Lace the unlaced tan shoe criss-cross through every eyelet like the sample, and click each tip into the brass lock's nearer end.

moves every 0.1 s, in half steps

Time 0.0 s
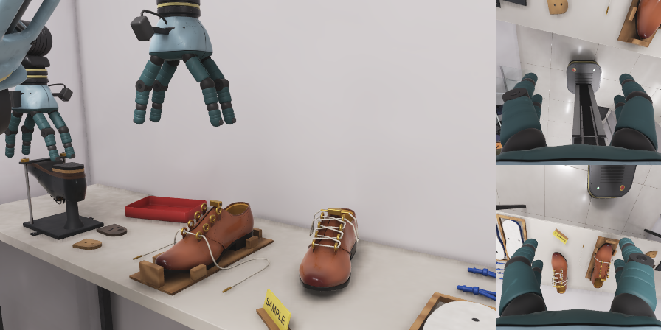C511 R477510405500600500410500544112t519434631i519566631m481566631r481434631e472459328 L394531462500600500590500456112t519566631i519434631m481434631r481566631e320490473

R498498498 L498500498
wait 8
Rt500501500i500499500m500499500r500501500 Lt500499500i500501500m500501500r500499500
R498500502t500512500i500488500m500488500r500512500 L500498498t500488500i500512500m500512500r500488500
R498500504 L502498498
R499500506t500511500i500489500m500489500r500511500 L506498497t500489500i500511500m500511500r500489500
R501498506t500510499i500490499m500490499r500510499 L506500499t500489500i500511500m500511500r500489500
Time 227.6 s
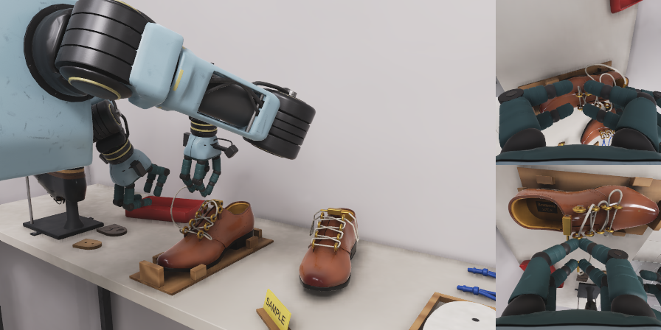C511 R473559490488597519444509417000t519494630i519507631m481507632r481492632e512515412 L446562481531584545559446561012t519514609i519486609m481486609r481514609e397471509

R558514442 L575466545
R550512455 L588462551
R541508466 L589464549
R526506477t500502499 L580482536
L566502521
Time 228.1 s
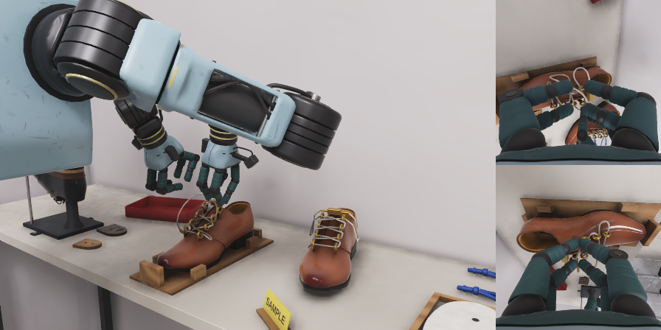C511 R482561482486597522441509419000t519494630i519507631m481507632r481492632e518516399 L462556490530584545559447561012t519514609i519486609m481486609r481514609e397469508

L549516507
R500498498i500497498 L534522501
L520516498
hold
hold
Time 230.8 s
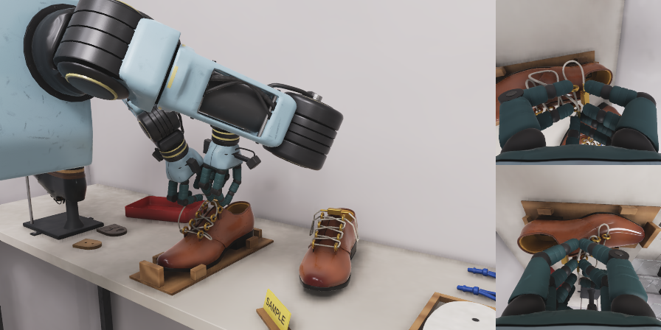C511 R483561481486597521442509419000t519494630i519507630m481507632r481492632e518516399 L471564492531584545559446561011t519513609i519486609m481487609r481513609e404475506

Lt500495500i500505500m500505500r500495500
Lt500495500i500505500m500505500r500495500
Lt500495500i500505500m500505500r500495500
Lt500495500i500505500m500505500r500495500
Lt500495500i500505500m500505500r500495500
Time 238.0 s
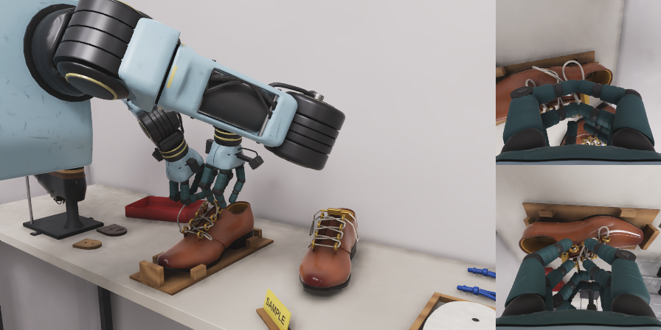C511 R485562480486597522442510419016t519484631i519516631m481514631r481486631e519516398 L471564492531584545559446561000t519504610i519494610m481495611r481505610e404475506

R549522487510488499500t500501500 L494502499502498500500e506496495
R555536490514484499500 L490504497504492502500
R548542495512486499500t500501500 L485510495510484503500
R532538497510490497500t500501500i500499500 L481518496515476505500
R516528498506494497500 L485524495519472506500
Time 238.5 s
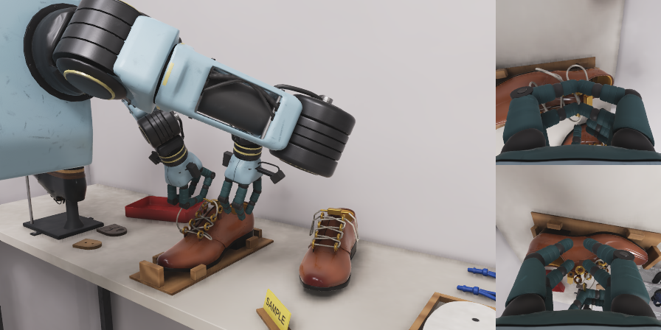C511 R494568479484595528449516415013t519486631i519514631m481514631r481486631e520517390 L469566492525582552554444563000t519504610i519494610m481495611r481505610e407476504

L492524499519470506500
L498518500515476505500
L504512504
L504506504504494502500
hold
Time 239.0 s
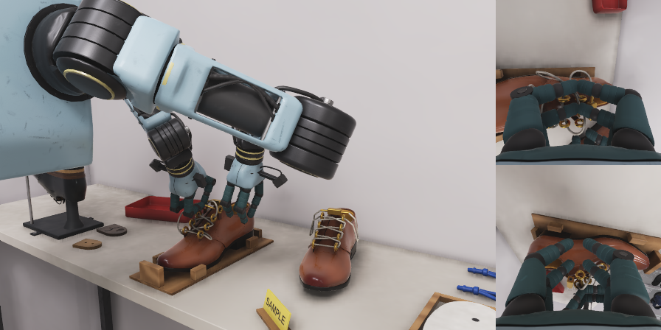C511 R495570479485595528450517415012t519486631i519514631m481514631r481486631e520517389 L469569493515578561547440565000t519504610i519494610m481495611r481505610e413480499

hold
hold
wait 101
R496500500t500504500i500496500m500496500r500504500 L500496496498498496500
R494502501t500505500i500495500 L503496492495496494500
R492504501500498500500m500496500r500504500 L507498489495498494500
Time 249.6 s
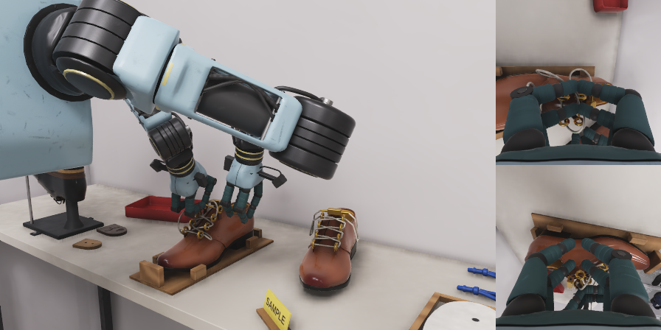C511 R494570479485595528450517415005t519489631i519511631m481511631r481488631e520517389 L470569492516579560546440566000t519504610i519494610m481495611r481505610e414481499

R490504501t500505500i500495500m500496500r500504500 L509500491496498496500
R490504501t500505500i500495500m500496500r500504500 L513502493498498498500
R490504501t500505500i500495500m500496500r500504500 L515504492498496498500
Rm500496500r500504500 L515506492500494498500
Rt500502499i500497499m500499499r500501499 L515506492500492500500
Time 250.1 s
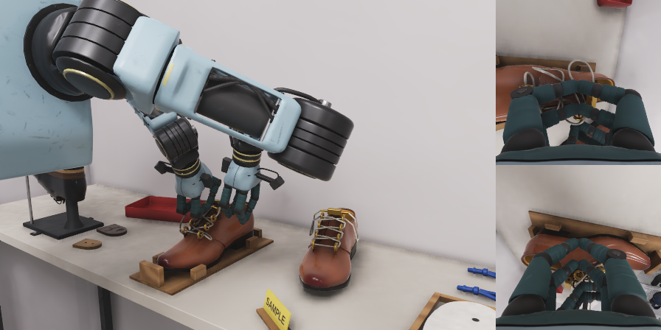C511 R493571480484595528451517415000t519494632i519507632m481507631r481493631e520518390 L473569491515579559543441568000t519504610i519494610m481495611r481505610e415482498

R496500500t500504498i500493497m500495498r500505498 L513504491500492500500
Rt500505498 L511500489500492500500
L507500491500494498500
hold
hold
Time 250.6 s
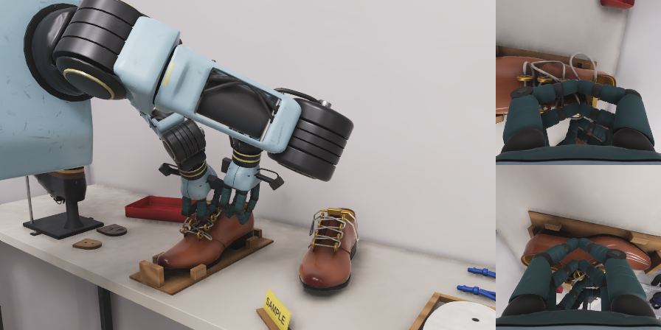C511 R493571480484595528451517415000t519495631i519507631m481506631r481493631e520518390 L475570489513579560540441570000t519504610i519494610m481495611r481505610e417484495

hold
Rt500503498
Ri500494497
hold
hold
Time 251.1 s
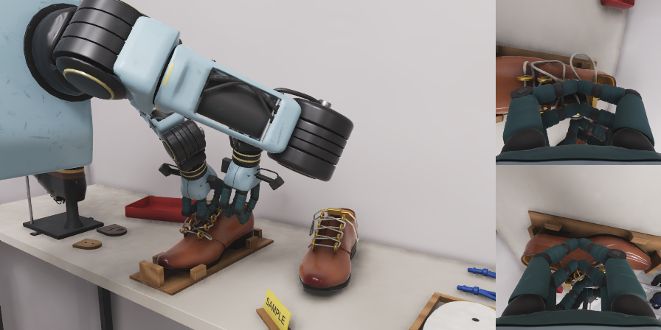C511 R493571480484595528451517415000t519494631i519507631m481506631r481493631e520518390 L475570489513579560540441570000t519504610i519494610m481495611r481505610e418484495

Ri500495498
Rt500503499
hold
hold
Ri500496498
hold
Rt500502499
hold
hold
hold
hold
hold
hold
hold
hold
hold
hold
hold
hold
hold
hold
hold
Ri500497498
Rr500503499
Rm500497499
Rr500503498
Rm500497498
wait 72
Lt500492494i500512490m500512490r500488490
Lt500499496i500505494m500504494r500496494
Lt500507499i500496498m500495498r500505498
Lt500510499i500492499m500492499r500509499
Lm500491499r500509499
hold
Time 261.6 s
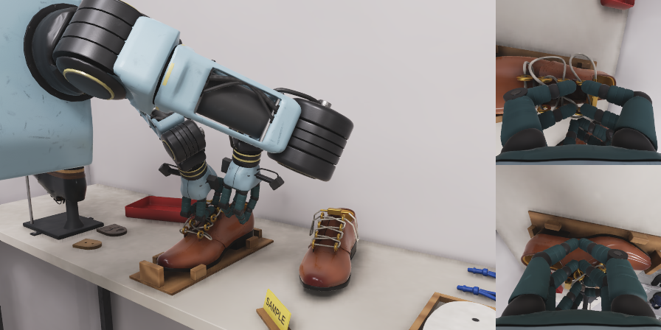C511 R493571480484595528451517415000t519494631i519507631m481506630r481493630e520518390 L475570489513579560540441570008t519512609i519488609m481488609r481512609e417484495

Lm500497500r500503500
hold
Lm500501500
Lr500501501
L496496498
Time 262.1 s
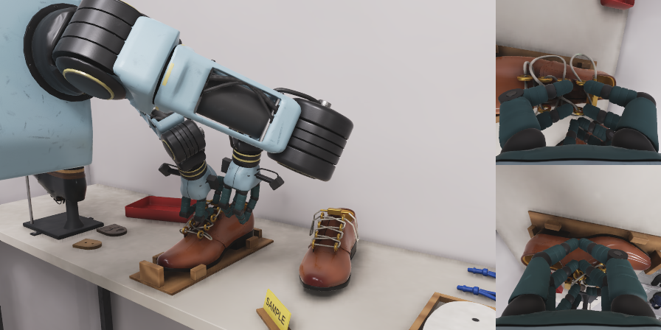C511 R493571480484595528451517415000t519494631i519507631m481506630r481493630e520518390 L475570489513579560540441570012t519514609i519486609m481486609r481514608e417484495

L494490497r500501502
L489486493502502498500
L485482491505508493500r500500501
L481480492509514489500r500499500
L479478492511516487500r500499499
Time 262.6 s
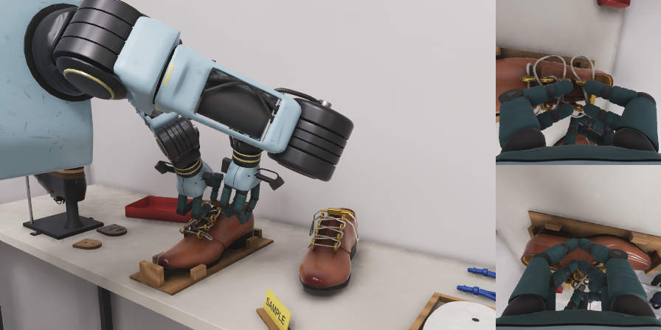C511 R493571480484595528451517415000t519494631i519507631m481506630r481493630e520518390 L474567488517577561541438567012t519514609i519486609m481486609r481515610e416482496

L481482492509514489500
hold
L494494497504504496500
L496498498
hold
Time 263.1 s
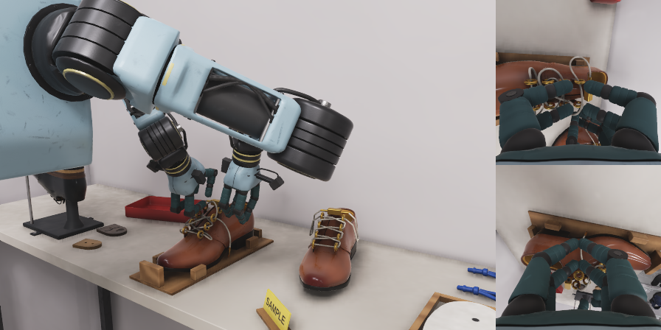C511 R493571480484595528451517415000t519494631i519507631m481506630r481493630e520518390 L472565487525574563541433562012t519514609i519486609m481486609r481514609e415479497

hold
hold
hold
hold
R502498496t500501499i500497499m500498499r500503499 L496502498494494499500
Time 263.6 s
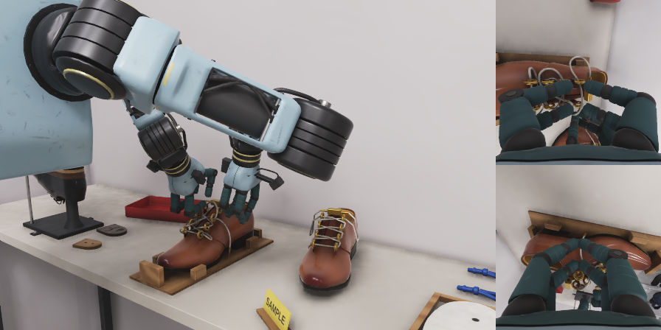C511 R493571480484595528451517415000t519494631i519507631m481506630r481493630e520518390 L472565487525574563541433562012t519514609i519486609m481486609r481514609e415479497

R505500493t500496500i500502500m500502500r500498500 L494506497490488497500
R509502489500498504500t500491500i500508500m500507501r500493501 L491512493481476494500
R511506487503496506500t500490500i500509500m500508501r500492501 L489516487473468491500
R511514485503496514500m500506501 L488518485469464489500e486520518
R508520483506494518500t500497500 L486520485467462489500e482518520
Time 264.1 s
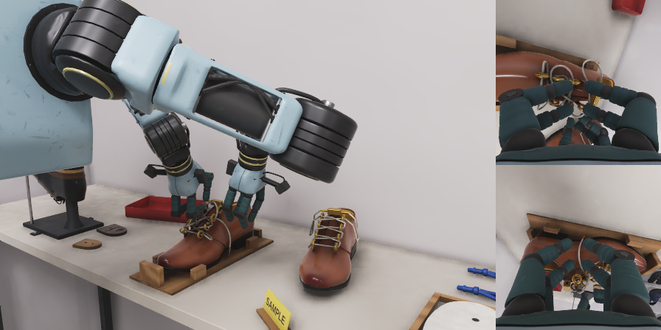C511 R495572478479593529452516414015t519484631i519515631m481514631r481486631e520518387 L470568485518582555525442578012t519514609i519486609m481486609r481514609e414482499

R504522483504494520500t500500501i500501500r500499500 L488520485467460489500
R503518488504494516500t500501500 L488520485465458490500
L488518483465460490500
Rt500501500i500499500 L488518485467460489500
R496500498502500502500t500501500 L490514485471466491500
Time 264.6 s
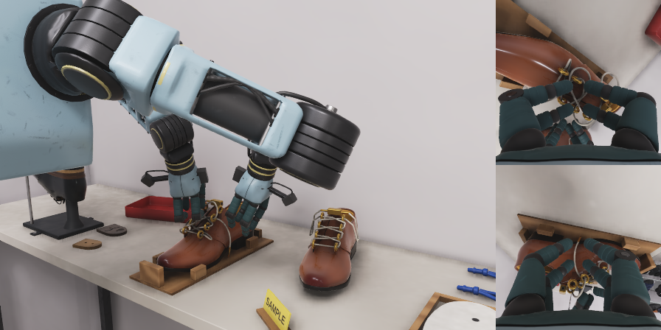C511 R496575476471591530453514413014t519485631i519515631m481514631r481486631e520519384 L469572482511592538498462592012t519514609i519486609m481486609r481514609e410487503

Ri500498500 L491512489477474492500
Rt500501500 L493506493485484495500
R498498498500500500500
hold
hold
R498500500
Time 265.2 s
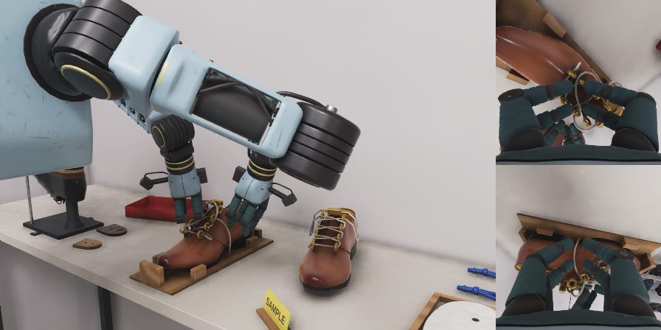C511 R496575476470591530453514413012t519486631i519514631m481514631r481486631e520519383 L468574480510594532488470594012t519514609i519486609m481486609r481514609e407490505

hold
L498500500
L498504500
L500510502
L500514502
L500516504
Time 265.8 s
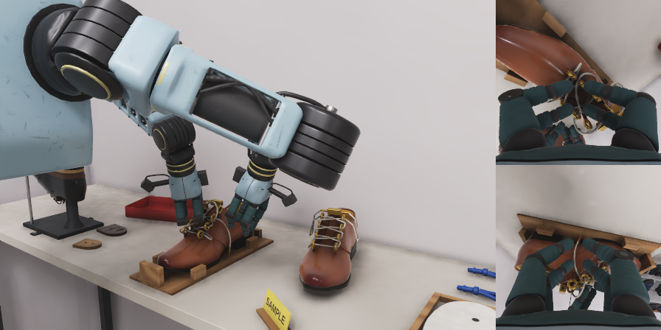C511 R496576476470591530453514413012t519486631i519514631m481514631r481486631e520519383 L468575481510594532488470594012t519514609i519486609m481486609r481514609e407491505

L500514504
L500512504
hold
hold
hold
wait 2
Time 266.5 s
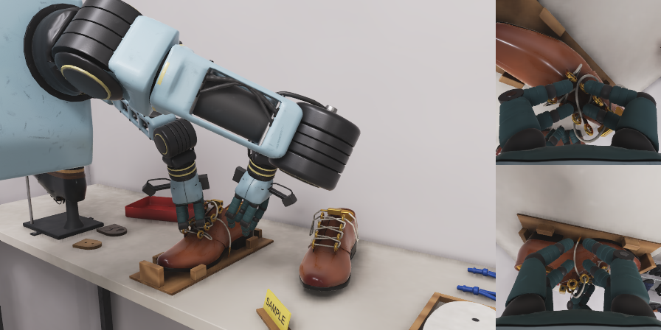C511 R496575476470591530453514413012t519486631i519514631m481514631r481486631e520519383 L469577482510594532488469594012t519514609i519486609m481486609r481514609e408492505

Lt500495500i500505500m500505500r500495500
hold
Lt500495500i500505500r500495500
Lt500495500i500505500m500505500r500495500
Lt500495500i500505500m500505500r500495500
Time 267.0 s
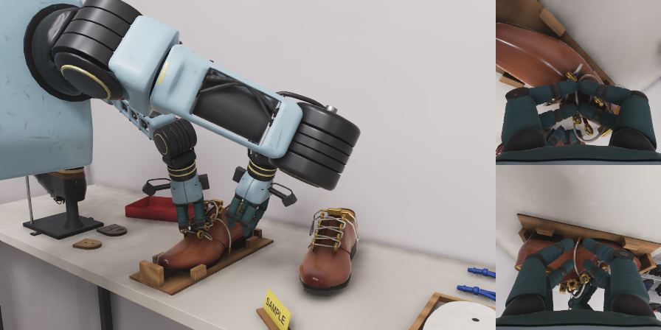C511 R496576476470591530453514413012t519486631i519514631m481514631r481486631e520519383 L469577481510594532488469594000t519507609i519492609m481492609r481508609e408492505

Li500505500m500505500r500495500
Lt500495500i500505500m500505500r500495500
Lt500495499i500506499m500505499r500494499
Lt500494499i500506499m500506499r500494499
Lt500498498i500503497m500503498r500497498
Lt500496496i500507494m500506495r500494495
Lt500493494i500512491m500511491r500489491
Lt500490491i500515487m500515487r500485487
Lt500490492
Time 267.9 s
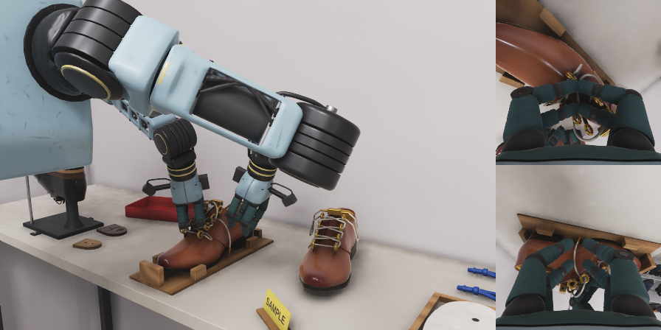C511 R496576476470591530453514413012t519486631i519514631m481514631r481486631e520519383 L469577481510594532488469594000t519504610i519494611m481494611r481505611e408492505

Lm500514488r500486488
Lt500491493
hold
hold
hold
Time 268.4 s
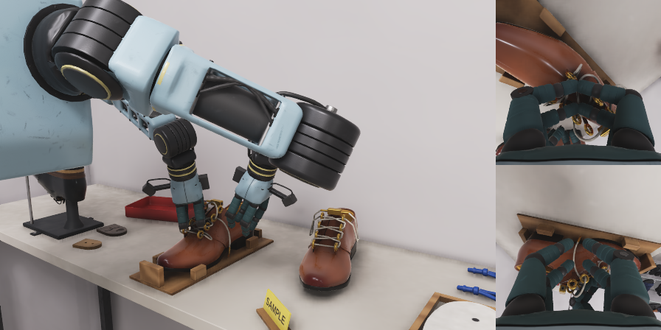C511 R496576476470591530453514413012t519486631i519514631m481514631r481486631e520519383 L469577481510594532488469594000t519504610i519494611m481494611r481505611e408492505

hold
hold
hold
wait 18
L494492499500500498500
L492486499500500496500
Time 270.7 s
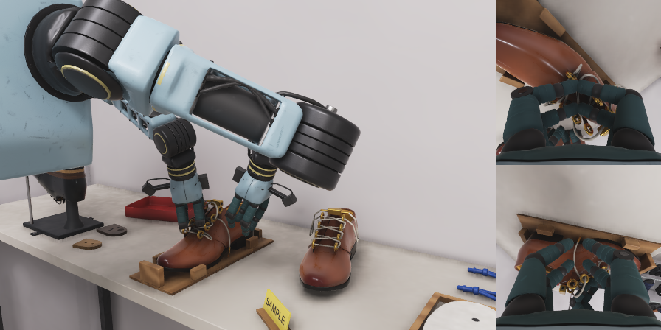C511 R496576476470591530453514413012t519486631i519514631m481514631r481486631e520519383 L468577481511594532488470595000t519504610i519494611m481494611r481505611e408492505

L486478503501502494500
L481472510503508492500
L474470523505518489500
L467472533507526491500
L464478544507530493500
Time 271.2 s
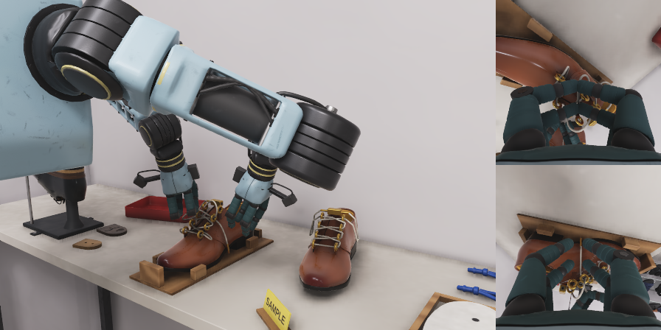C511 R496575476470591531453514413012t519486631i519514631m481514631r481486631e520519383 L465572485520592533496467594000t519504610i519494611m481494611r481505611e401488509

L465484548506532497500
L467490554504528504500
L473496555501524508500e454478519
L477504551499520510500e463482514
L478510544497516510500
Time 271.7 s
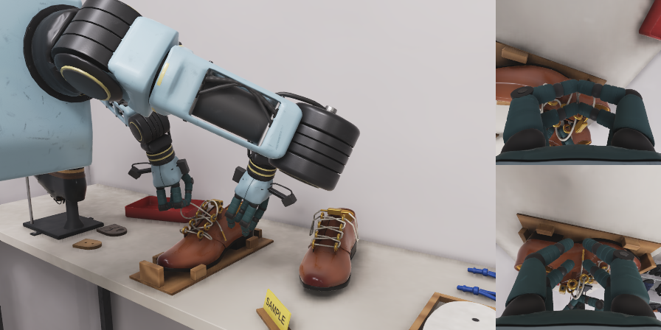C511 R496576476470591530453514413012t519486631i519514631m481514631r481486631e520520383 L459571496523593530514466593000t519504610i519494611m481494611r481505611e391483514

L480514538495512511500
L481516530493510509500
L482516522491508509500
L484516516493506509500
L485514512493504507500
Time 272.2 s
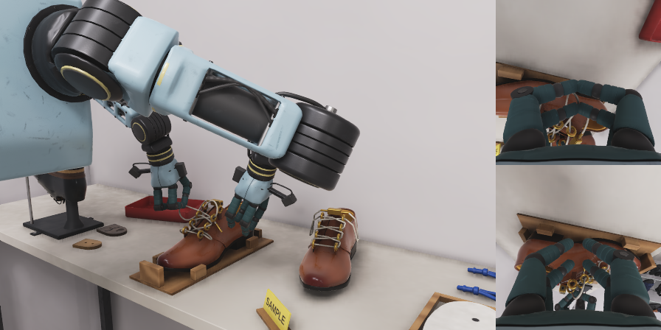C511 R496575476471591530453514413012t519486631i519514631m481514631r481486631e520519383 L456574501518595524522472594000t519504610i519494611m481494611r481505611e386483516

L487510507
L490506503496502502500
L494502501
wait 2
L498498500
hold
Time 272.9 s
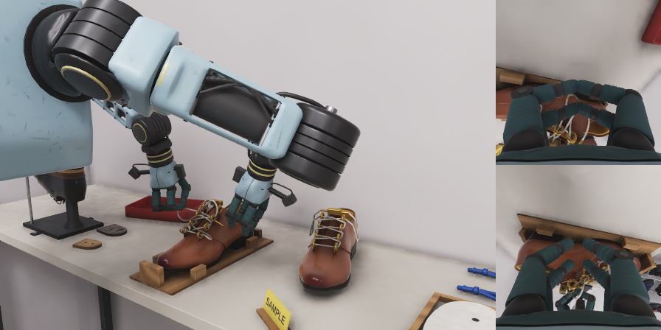C511 R496576476470591530453514413012t519486631i519514631m481514631r481486631e520519383 L455575502517596522523475594000t519504610i519494611m481494611r481505611e385484516

hold
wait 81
R494502499504504500500
R488504497508508501500
R481510494514514503500
R477514492519520504500
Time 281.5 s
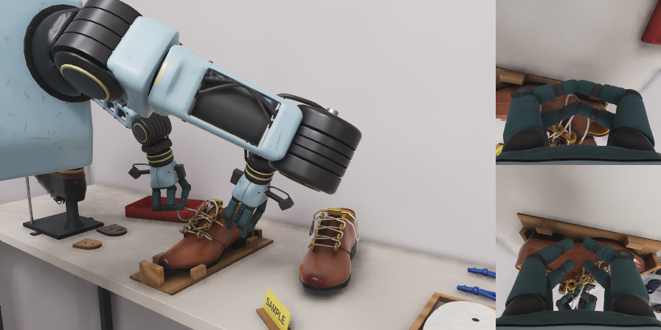C511 R494577476472589536449518416012t519486631i519514631m481514631r481486631e520520381 L455575502517596522523475594000t519504610i519494611m481494611r481505611e385484516

R473514493521522504500
R471514495521522504500
R474508497516516502500
R476502500512510503500
R480498504
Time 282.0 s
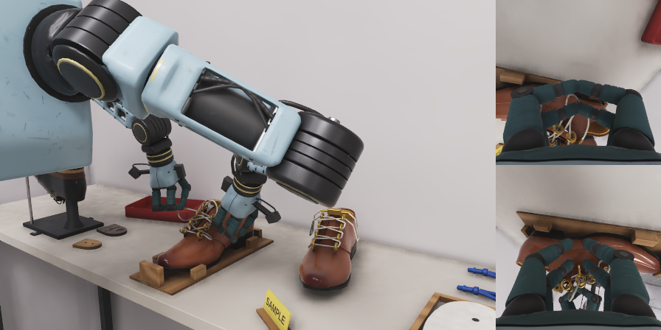C511 R490579475475583549439526425012t519486631i519514631m481514631r481486631e519522374 L455575502517596522523475594000t519504610i519494611m481494611r481505611e385484516

R486496505
R490496503
hold
hold
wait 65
R496500500t500505500i500496500m500495500r500505500
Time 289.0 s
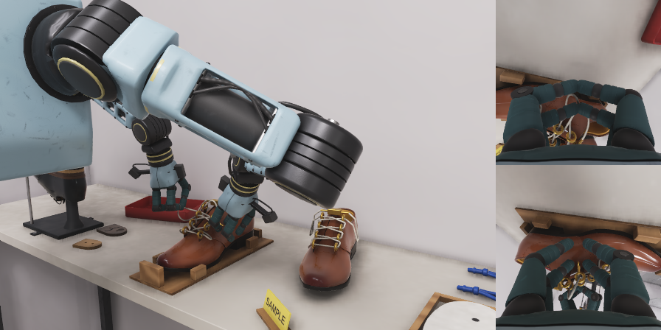C511 R488578476474583550438526426011t519486631i519514631m481514631r481486631e519522374 L455575502517596522523475594000t519504610i519494611m481494611r481505611e385484516

hold
Rt500505500m500495500
Rt500505500i500496500m500495500r500505500
Rt500505500i500496500m500495500r500505500
Rm500495500r500505500
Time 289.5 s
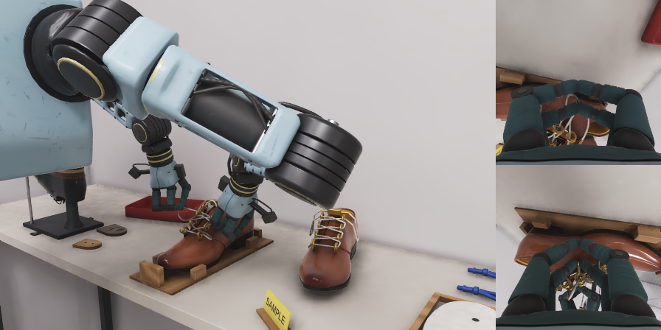C511 R488578476474583550438526426000t519494631i519508631m481509632r481491632e519523374 L455575502517596522523475594000t519504610i519494611m481494611r481505611e385484516

Rt500503500i500496501m500500499r500500499
Rt500502499i500498499m500495498r500504498
Rt500503498i500496498m500493497r500507497
hold
hold
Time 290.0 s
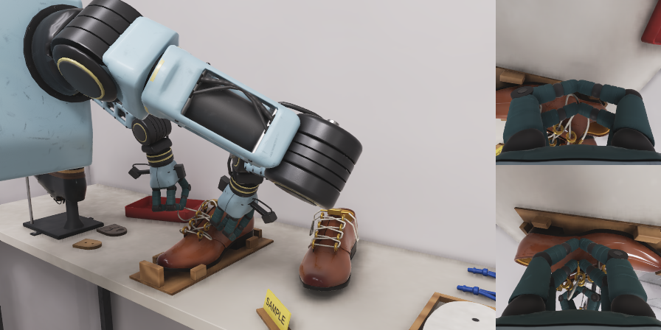C511 R488578476474583550438526426000t519495631i519508631m481508632r481492631e519523374 L455575502517596522523475594000t519504610i519494611m481494611r481505611e385484516

hold
hold
hold
hold
hold
hold
hold
hold
hold
hold
hold
hold
hold
hold
Rt500502499
hold
hold
hold
hold
hold
hold
hold
hold
hold
Ri500497498
hold
hold
hold
Ri500497499
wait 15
Lt500492494i500513489m500513489r500487489
L500500498500500502500t500499496i500506493m500505493r500495493
Rt500503499i500496498 L502500496493502507500t500508499i500495497m500494497r500506497
L501498494485504514500t500513500i500489499m500489499r500512499
L502494496481504514500i500489500m500489500r500512500
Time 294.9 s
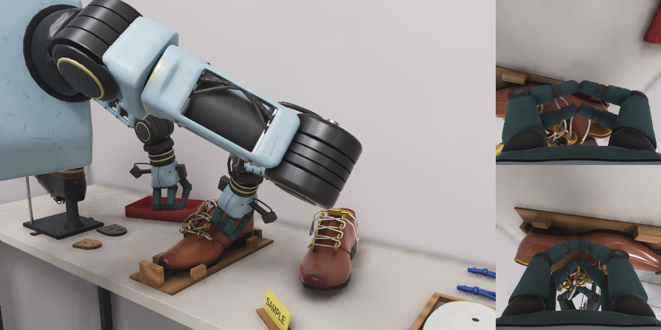C511 R488578476475583550438526426000t519495630i519508630m481508632r481492631e519523374 L455575501514597519525478594003t519510608i519491608m481490608r481509608e386484516

R500500500t500502499i500497499 L500488496483504514500r500508501
R502500500 L500482496483504512500
R504498500498500498500 L500478496483504512500m500499500r500501500
R506496499496500496500 L501474492489506509500
R506492501493498495500 L503472490500510502500
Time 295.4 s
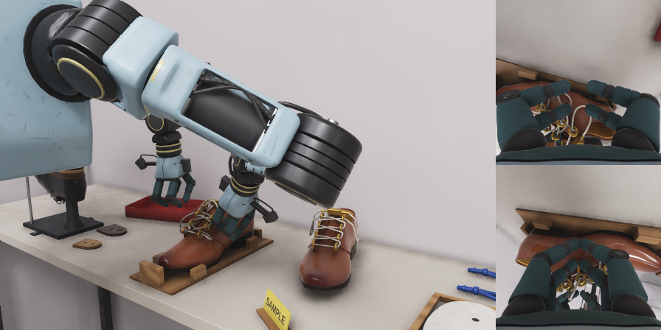C511 R489578476475583549439526425000t519495630i519508630m481508632r481492631e519522375 L455572500505600507529492595018t519517610i519483609m481483609r481517609e386484516

R507488505491496493500 L506470483512514495500
R507486505489494491500 L508470481519514488500e509468493
R505484506485494489500 L508472483521514486500e509472493
R503480506482494486500 L507478485519512486500
R500478504482494486500 L503486490
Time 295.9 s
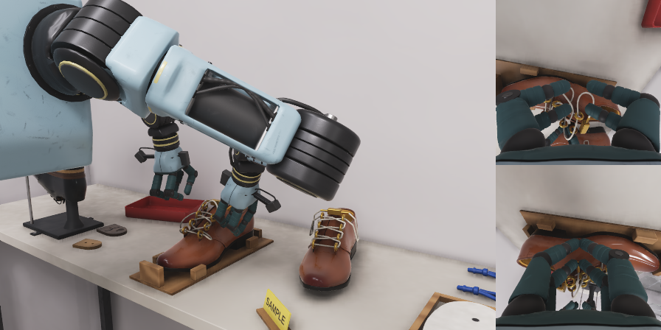C511 R491576477479588541443523421000t519495630i519508630m481508632r481492631e519521380 L457567497513598517537480591018t519517610i519483609m481483609r481517609e387479515

R498476504482492484500
R496476502484492485500
R494476503484492485500 L498498498502500500500
R496480500487494487500
R496482498491494491500
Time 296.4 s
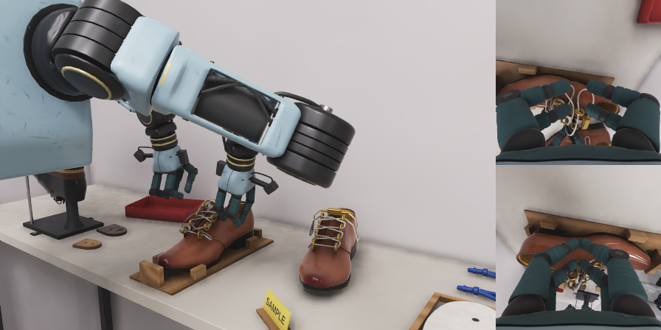C511 R490572478486594530449519416000t519495630i519508630m481508632r481492631e520519387 L458566497515597519538476590018t519517610i519483609m481483609r481517609e387478515

hold
R496494498498498496500
hold
hold
hold
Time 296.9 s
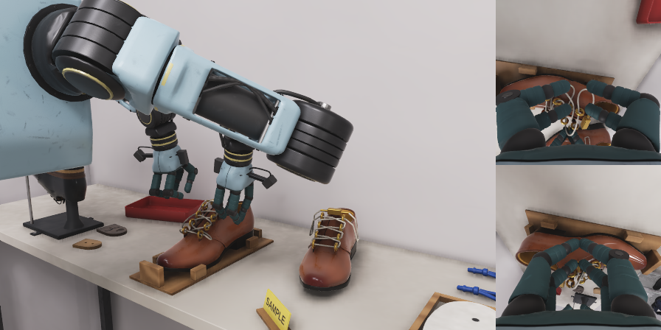C511 R490571477488595528451519415000t519495630i519508630m481508632r481492631e520519389 L458566497515597520538476590018t519517610i519483609m481483609r481517609e387478515

R498498500502500502500 L505500493510502501500t500499500i500501500m500501500r500499500
R498498500503498506500 L515500484522506502500t500497498i500504498m500503498r500496498
R498500498505496512500 L525500471536510502500t500497500i500503500m500503500r500497500
R498500498507496513500 L534500462549512503500t500497498i500505497m500504498r500495497
R496500498508496515500 L540500458555514503500t500500501i500500501m500500501r500500501
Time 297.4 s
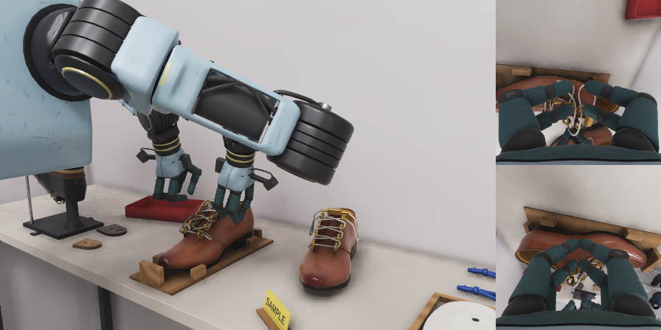C511 R490571478483594530451518415000t519495630i519508630m481508632r481492631e520519388 L461566494514593534542463583012t519514609i519486608m481486608r481514609e397477511

R494502499507496513500 L542500456557514504500t500500501i500500501m500500501r500500501
R492502501507496511500 L540502462547512503500t500500501r500501501
R490504503507496509500 L535506470534510503500
R490502503505498508500 L528508481520506500500
R490502503503498508500 L519510490
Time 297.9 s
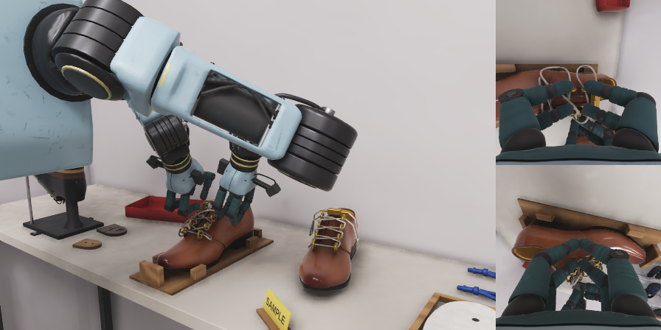C511 R489571478475591534452518414000t519495630i519508630m481508632r481492631e520520385 L469567488516579559549442565012t519514609i519486609m481486609r481514609e415479498

hold
Ri500496498
L500500500
hold
Ri500496499
hold
L498500498
